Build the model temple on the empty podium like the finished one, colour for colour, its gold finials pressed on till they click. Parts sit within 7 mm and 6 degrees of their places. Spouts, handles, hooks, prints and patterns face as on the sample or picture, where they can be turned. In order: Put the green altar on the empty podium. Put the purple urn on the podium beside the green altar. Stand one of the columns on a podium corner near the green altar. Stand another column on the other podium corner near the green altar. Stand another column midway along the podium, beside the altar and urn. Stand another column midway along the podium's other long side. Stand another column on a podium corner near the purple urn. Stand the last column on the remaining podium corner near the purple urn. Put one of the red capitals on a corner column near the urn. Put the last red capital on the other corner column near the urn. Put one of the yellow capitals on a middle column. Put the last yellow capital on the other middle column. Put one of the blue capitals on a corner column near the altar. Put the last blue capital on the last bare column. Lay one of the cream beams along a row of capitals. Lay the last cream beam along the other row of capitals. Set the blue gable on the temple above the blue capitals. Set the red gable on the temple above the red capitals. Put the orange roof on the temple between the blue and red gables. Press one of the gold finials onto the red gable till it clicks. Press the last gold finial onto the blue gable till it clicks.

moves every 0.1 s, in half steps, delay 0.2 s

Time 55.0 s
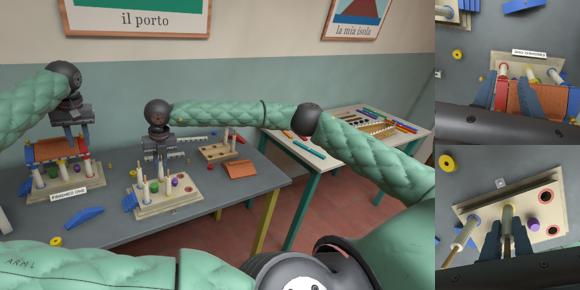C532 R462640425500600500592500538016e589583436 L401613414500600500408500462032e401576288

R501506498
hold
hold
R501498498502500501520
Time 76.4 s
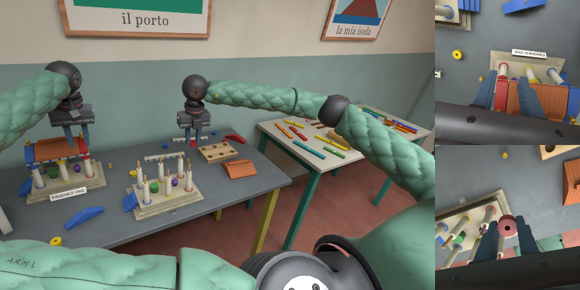C532 R487622442500600500592500538026e614577446 L401613414500600500408500462032e401576288

R489510485
hold
R503498500
hold
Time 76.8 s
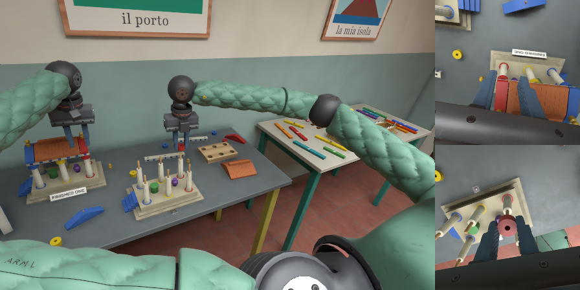C532 R479622434500600500592500538026e606577443 L401613414500600500408500462032e401576288

hold
hold
R503504497
R503510497
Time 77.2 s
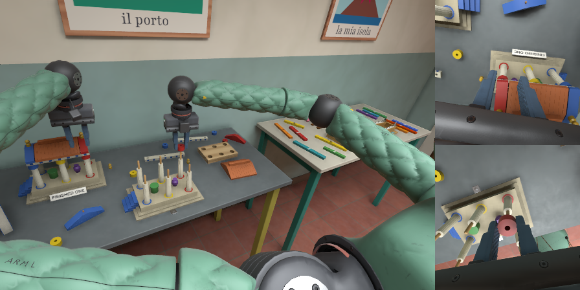C532 R479622434500600500592500538026e605577443 L401613414500600500408500462032e401576288

R504512498
R504512498
R501516498
R501520498
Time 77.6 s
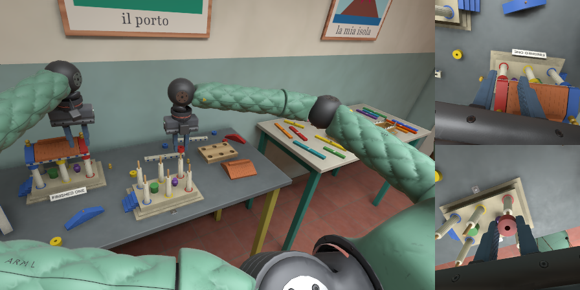C532 R479624434500600500592500538026e606578443 L401613414500600500408500462032e401576288

R501526498
R504528498
R504524498
R501514498
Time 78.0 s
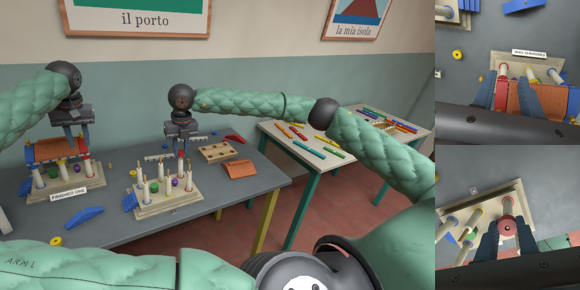C532 R479629434500600500592500538026e606581444 L401613414500600500408500462032e401576288

R501504498
hold
hold
hold
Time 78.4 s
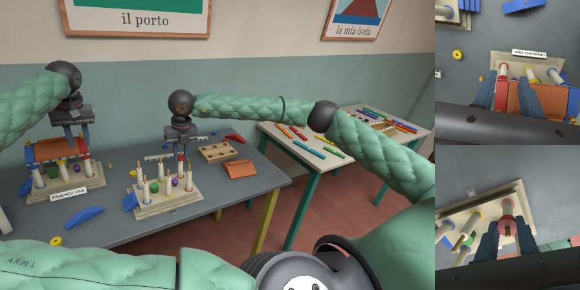C532 R479633434500600500592500538026e606583444 L401613414500600500408500462032e401576288

R501496498500500500520
hold
hold
hold
R504486498
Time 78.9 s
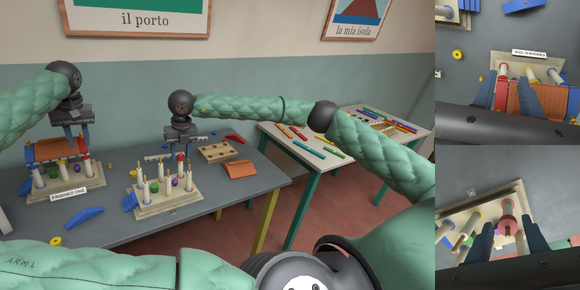C532 R479633434500600500592500538046e606583444 L401613414500600500408500462032e401576288

R504468498
R508442506
R515418523
R529422547
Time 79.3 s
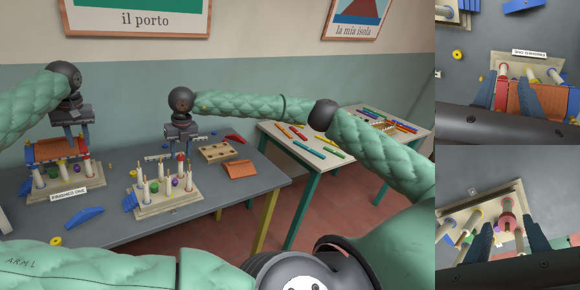C532 R479629434500600500592500538046e606582444 L401613414500600500408500462032e401576288

R544446573
R554482592
R558510600
R556530596
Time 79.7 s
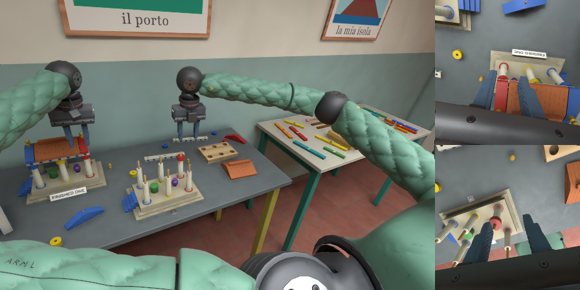C532 R486616446500600500592500538046e611574445 L401613414500600500408500462032e401576288

R554538592
R554542592
R555546593
R555548593
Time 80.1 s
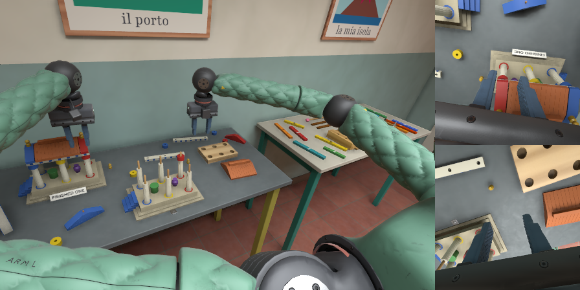C532 R497623466500600500592500538046e621578448 L401613414500600500408500462032e401576288

R554546589
R552544590
R552546590
R552546587
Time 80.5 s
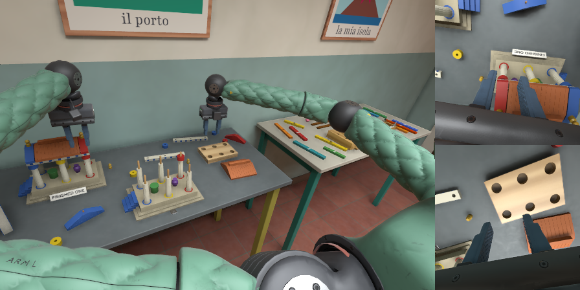C532 R508634486500600499592500538046e630583450 L401613414500600500408500462032e401576288

R552550587
R551552586
R549556582
R539554566
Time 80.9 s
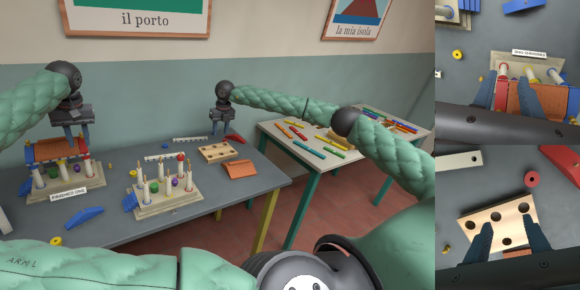C532 R519645506500600499592500538046e634589451 L401613414500600500408500462032e401576288

R528546541
R516530521
R506510508
hold
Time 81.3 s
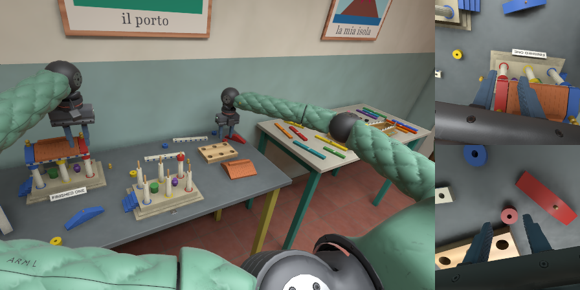C532 R526656518500600499592500538046e634595451 L401613414500600500408500462032e401576288

hold
hold
R503508497
R503520497
R501524498
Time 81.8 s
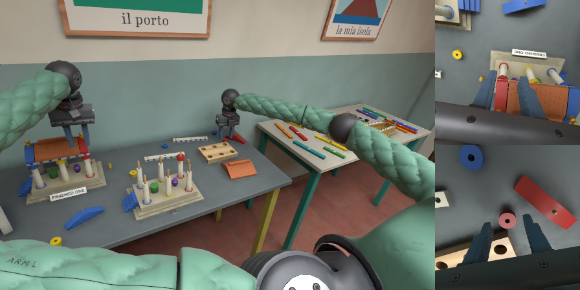C532 R526657519500600500592500538046e634596451 L401613414500600500408500462032e401576288

R501518498
R501510498
hold
hold
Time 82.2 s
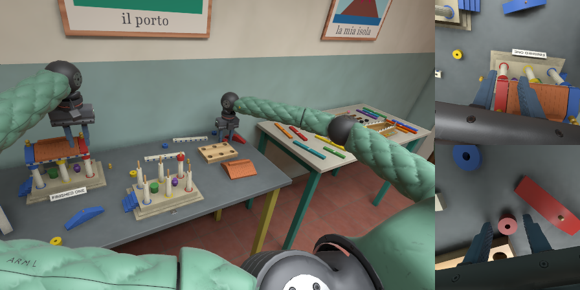C532 R526662519500600500592500538046e634598451 L401613414500600500408500462032e401576288

hold
R504496498500500500460
R504496498500500500460
R501496498500500500460
R501496498500500500460
R501496498500500500490
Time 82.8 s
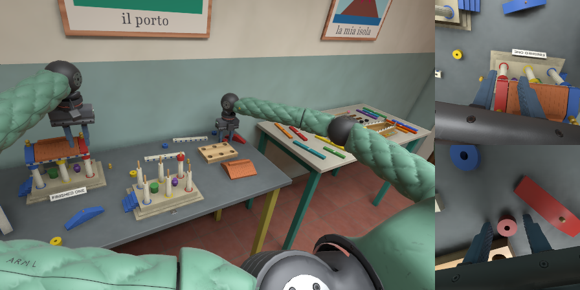C532 R526662519500600500592500538041e634598451 L401613414500600500408500462032e401576288

R503496497502500501490
R503488497502500501490
R503470497
R497444487
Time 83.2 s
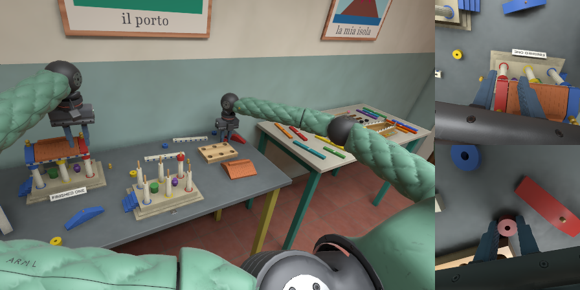C532 R526662519500600500592500538026e634598451 L401613414500600500408500462032e401576288

R491420470
R484412448
R476416426
R469432412
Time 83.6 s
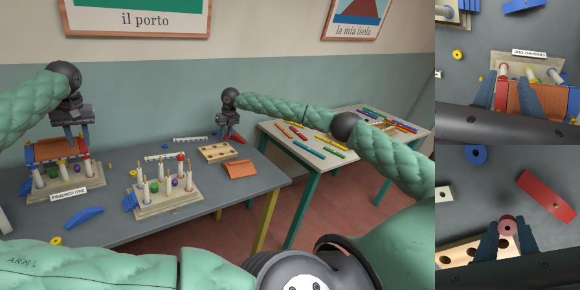C532 R525653516500600500592500538026e635593451 L401613414500600500408500462032e401576288

R469444409
R467452402
R467456399
R466460397
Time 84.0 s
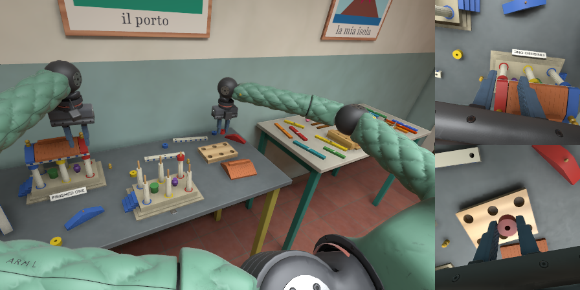C532 R519638499500600501592500538026e637586452 L401613414500600500408500462032e401576288

R465464395
R465466395
R465466398
R465464398
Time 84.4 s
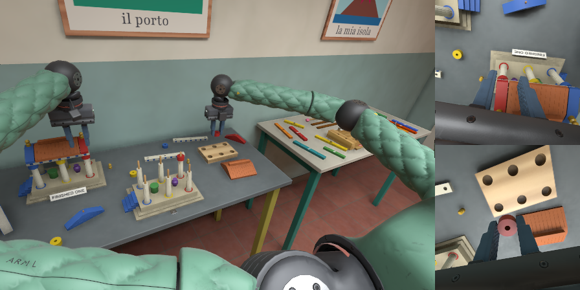C532 R511630478500600501592500538026e636582451 L401613414500600500408500462032e401576288

R467464399
R466466397
R466468397
R465470395
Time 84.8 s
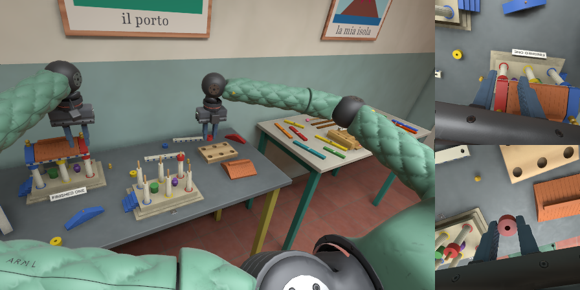C532 R503623456500600501592500538026e630578450 L401613414500600500408500462032e401576288

R465472395
R463482394
R465496398
R471512416
